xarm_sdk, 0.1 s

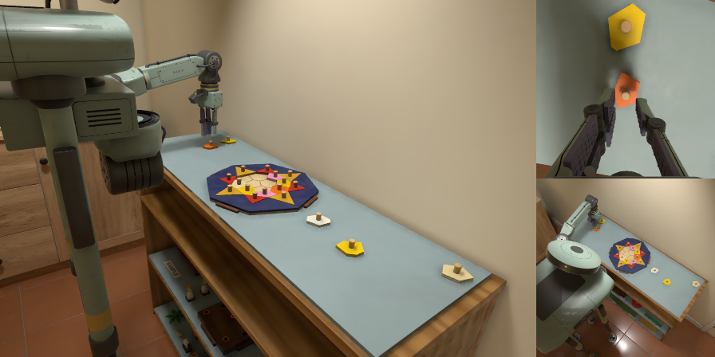R 602 419 74, 0 -1 -100, 28 -96 0, 26. Base. Camera 71 -745 457, 52 75 -41, 84 -55 5
arm.set_servo_cartesian([601.7, 418.8, 74.3, 179.8, 0.3, 16.5])
arm.set_gripper_position(182)
base.move(0.0, 0.0, 0.0)

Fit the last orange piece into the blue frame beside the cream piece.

arm.set_servo_cartesian([603.3, 418.2, 51.7, 179.7, 0.3, 16.5])
